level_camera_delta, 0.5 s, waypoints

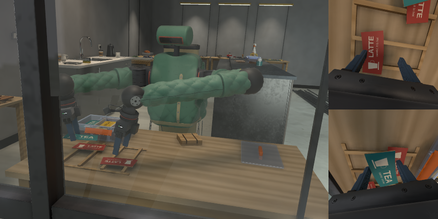R -347 390 1062, 20 98 1, -7 0 100, 65. L -151 410 994, -23 97 7, 28 0 96, 79. Base. Camera 1271, 1 25 97, 100 -4 0

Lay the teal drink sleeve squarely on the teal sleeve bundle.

R498469574498452509496 L513507468500480502500 B500500500
